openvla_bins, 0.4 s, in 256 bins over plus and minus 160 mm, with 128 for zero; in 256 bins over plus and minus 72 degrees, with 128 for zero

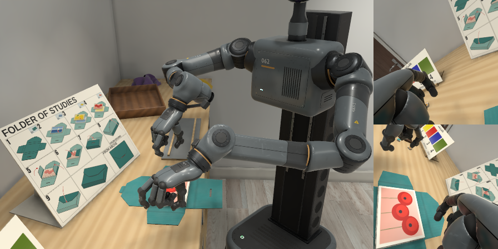R -61 85 1027, 3 91 41, -75 29 -59, 35, tips 17 11 112, 27 81 113, 6 44 75, -13 40 67. L -64 205 774, -24 95 19, 86 12 50, 35, tips 17 -11 113, 27 -81 114, 6 -44 75, -13 -40 67. Base. Camera 585, -3 -91 -40

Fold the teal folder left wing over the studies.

128 128 128 128 128 128 93 128 128 128 128 128 128 128 128 128 128 128 128 150 144 153 149 122 101 93 128 128 128 128 128 128 128 128 128 128 128 128 128 128 128
